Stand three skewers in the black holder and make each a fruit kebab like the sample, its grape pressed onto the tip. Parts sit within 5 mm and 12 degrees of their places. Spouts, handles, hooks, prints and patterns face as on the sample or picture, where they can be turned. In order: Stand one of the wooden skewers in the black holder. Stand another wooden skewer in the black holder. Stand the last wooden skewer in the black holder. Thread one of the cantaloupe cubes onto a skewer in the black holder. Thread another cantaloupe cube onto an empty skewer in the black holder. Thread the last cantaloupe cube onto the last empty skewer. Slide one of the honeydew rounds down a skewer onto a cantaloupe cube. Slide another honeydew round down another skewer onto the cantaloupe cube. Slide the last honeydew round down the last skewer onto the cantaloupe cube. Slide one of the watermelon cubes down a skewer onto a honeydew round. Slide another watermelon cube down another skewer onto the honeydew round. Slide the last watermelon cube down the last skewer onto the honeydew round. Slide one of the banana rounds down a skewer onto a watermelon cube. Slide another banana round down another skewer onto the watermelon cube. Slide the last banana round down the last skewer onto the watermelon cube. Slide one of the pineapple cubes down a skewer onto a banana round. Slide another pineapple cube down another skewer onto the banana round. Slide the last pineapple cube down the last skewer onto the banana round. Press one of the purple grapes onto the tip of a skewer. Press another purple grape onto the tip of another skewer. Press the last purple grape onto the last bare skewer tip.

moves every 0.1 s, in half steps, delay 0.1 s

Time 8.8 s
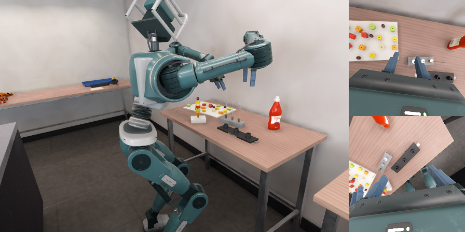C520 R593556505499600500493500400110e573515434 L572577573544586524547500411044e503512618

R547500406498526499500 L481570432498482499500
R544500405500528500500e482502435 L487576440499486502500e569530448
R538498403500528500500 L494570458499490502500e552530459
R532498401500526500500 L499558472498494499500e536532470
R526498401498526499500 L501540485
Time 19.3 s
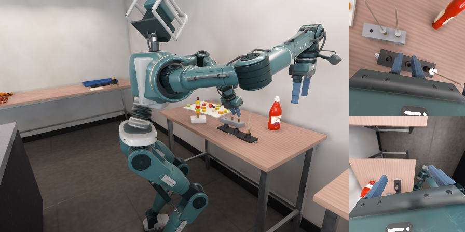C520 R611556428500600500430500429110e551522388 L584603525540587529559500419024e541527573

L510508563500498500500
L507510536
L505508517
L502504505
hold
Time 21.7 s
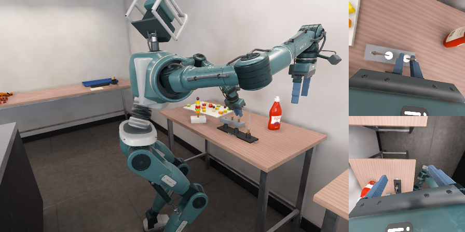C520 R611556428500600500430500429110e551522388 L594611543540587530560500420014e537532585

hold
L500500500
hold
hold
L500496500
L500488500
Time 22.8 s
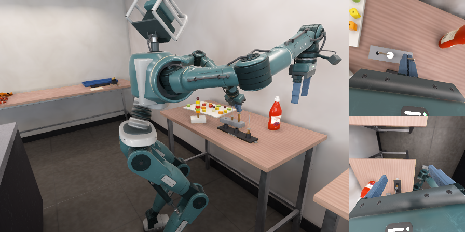C520 R611556428499600500430500429110e551522388 L593603542540587530560500420002e536527585

L471480450500502500500
L461484436500506500500
L458486432500508500500
L464490439500508500500
L469494449500506500500
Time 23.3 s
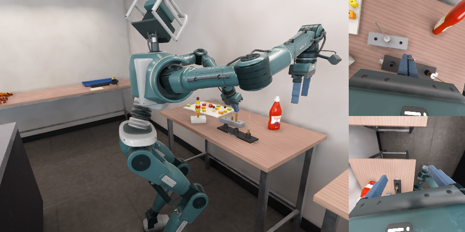C520 R611556428499600500430500429110e552522388 L584598527541587528556500417002e538524579

L470498453500506500500
L469502449
L470504452500504500500
L475506457e509500463
L485504471
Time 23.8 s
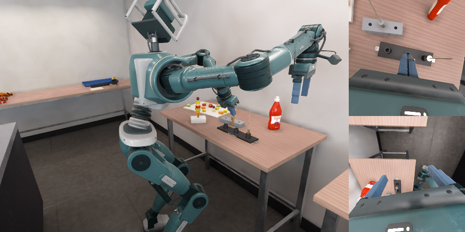C520 R611556428499600500430500429110e552522388 L576599514542587526553500415002e541525570

L492502487
hold
hold
L500500500
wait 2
L505500504
L511500506
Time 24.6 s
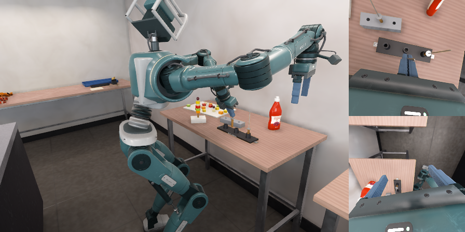C520 R611556428499600500430500429110e551522388 L575599511542587526553500415002e542525566

L524502515
L535504523
L529510519
L519514511
L509516505
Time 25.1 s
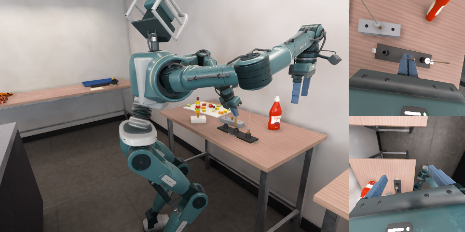C520 R611556428500600500430500429110e551522388 L581600515542587526553500415002e542525569

L503518503
L500520500
L501522498
L500528500
L499532502
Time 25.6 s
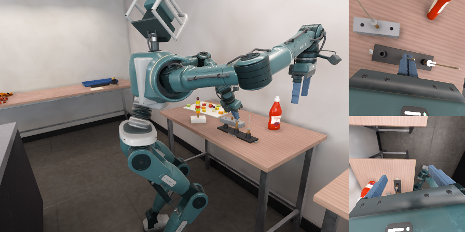C520 R611556428500600500430500429110e551522388 L582605515542587526553500415002e542529568

L500526500
L500516500
hold
hold
L499506502
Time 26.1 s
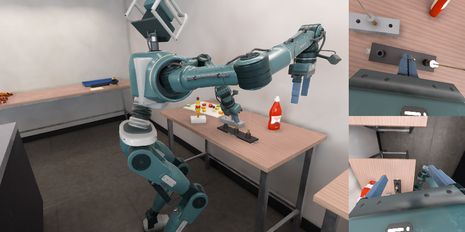C520 R610556428500600500430500429110e551522388 L582610515543587526553499415002e542532567

L500502500499500502523
L500500500
hold
hold
hold
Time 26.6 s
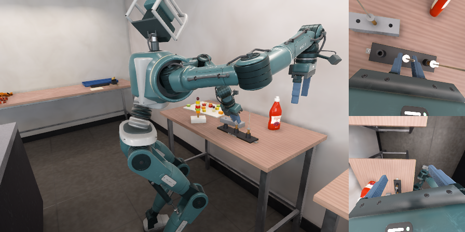C520 R611556428499600500430500429110e551522388 L582610515542587526553500415025e542532568

hold
hold
L498496499
L494490498
L482478496
L472470496
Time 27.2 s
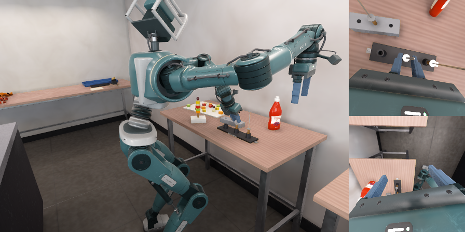C520 R611556428500600500430500429110e551522388 L582609515542587526553500415025e542531568

L463472510500502500500
L459478528e490472535
L472488550500504500500
L489496562500506500500
L502500562500506500500
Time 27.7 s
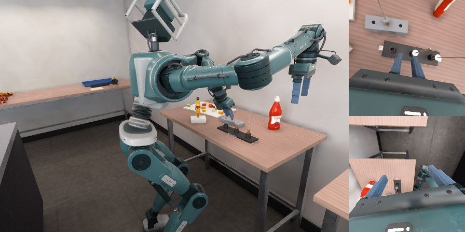C520 R611556428500600500430500429110e551522388 L573602520543587525551499414025e540525575

L509500558
L514502568500504500500
L517504580500506500500e464488566
L515508573
L514510558502502501500
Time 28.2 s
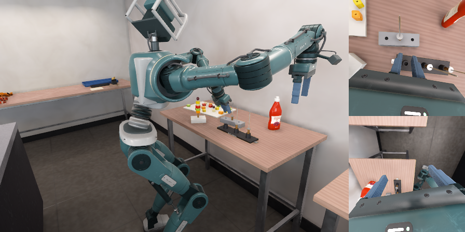C520 R611556428499600500430500429110e551521387 L575603539544587522547499412025e532523592

L511510536
L507508515
L504504506
hold
hold
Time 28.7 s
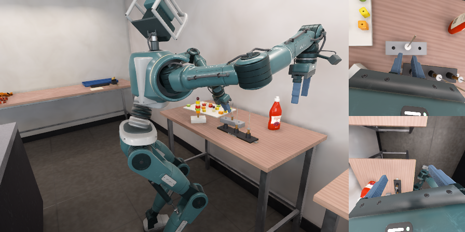C520 R611556428499600500430500429110e551521387 L578605548544587522546500411025e528523598

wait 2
L500502500
L504506501
L511512506
L516518508
L519520511
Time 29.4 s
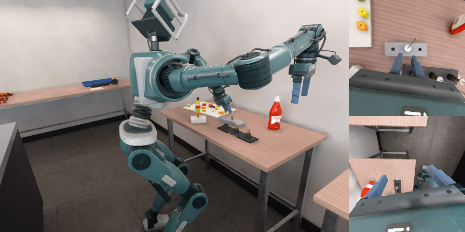C520 R611556428500600500430500429110e551521387 L579607549544587523546500411025e529524598

L523518512
L525514513
L525510513
L518506508
L508504503
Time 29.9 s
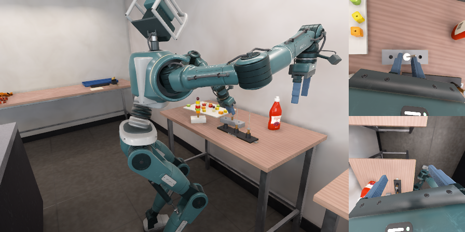C520 R611556428500600500430500429110e551521387 L586611553544587523546500411025e529527598

hold
L500500500
L500500500498500499476
hold
L502500501500500500500
hold
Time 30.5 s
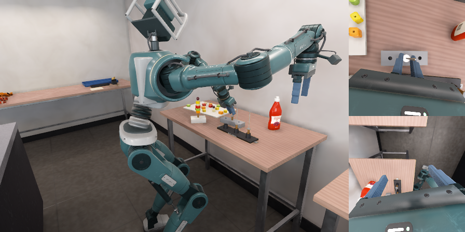C520 R611556428500600500430500429110e551521387 L586611553545587522546499411015e529528598

L500500500
hold
hold
hold
L499494502
L499486502e497488501
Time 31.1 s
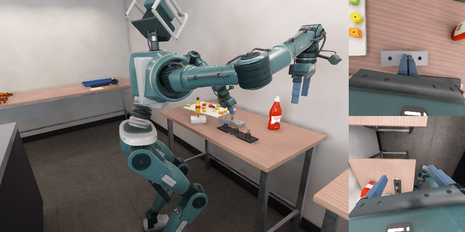C520 R611556428499600500430500429110e551521387 L586611553545587522546499411002e529528598

L500472500e495474502
L498462499
L492462493
L483468481
L468474464500498500500
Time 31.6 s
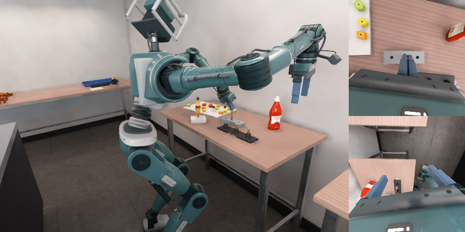C520 R611556428499600500430500429110e551522388 L585603552545587522546499411002e528522599

L453480448500496500500
L449484444500492500500
L451488447500492500500e522490461
L456494455500494500500e520492460
L461498459500496500500
